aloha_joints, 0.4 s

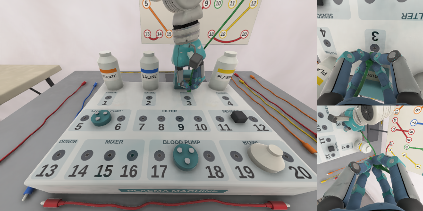R joints 147 62 -104 138 -85 66 -32, 359 -138 1177, 62 1 -78, 55 -71 43, 3, tips 0 -2 123, 13 0 123, 0 14 122, -6 0 127. L joints 89 11 -87 69 -85 62 -152, 450 -97 882, -1 -25 -97, -69 70 -17, 6, tips 0 9 120, 9 0 120, 0 -10 120, -10 0 121. Torso joints 452. Base. Head 0 41. Camera 161 0 1052, 75 0 -66, 0 -100 0
[1.551, 0.194, -1.510, 1.212, -1.480, 1.088, -2.660, 0.05, 0.000, 0.009, 0.120, 0.009, 0.000, 0.120, 0.000, -0.010, 0.120, -0.010, 0.000, 0.121, 2.566, 1.085, -1.819, 2.413, -1.487, 1.156, -0.553, 0.02, 0.000, -0.002, 0.123, 0.013, 0.000, 0.123, 0.000, 0.014, 0.122, -0.006, 0.000, 0.127, 0.452, 0.000, 0.000, 0.000, 0.001, 0.716]

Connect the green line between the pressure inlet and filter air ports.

[1.548, 0.192, -1.514, 1.209, -1.483, 1.087, -2.661, 0.00, 0.000, -0.021, 0.091, -0.030, 0.000, 0.073, 0.000, 0.030, 0.073, 0.030, 0.000, 0.072, 2.566, 1.083, -1.819, 2.411, -1.485, 1.158, -0.553, 0.00, 0.000, 0.013, 0.114, -0.007, 0.004, 0.110, -0.004, -0.004, 0.112, 0.023, 0.000, 0.108, 0.452, 0.000, 0.000, 0.000, 0.001, 0.716]
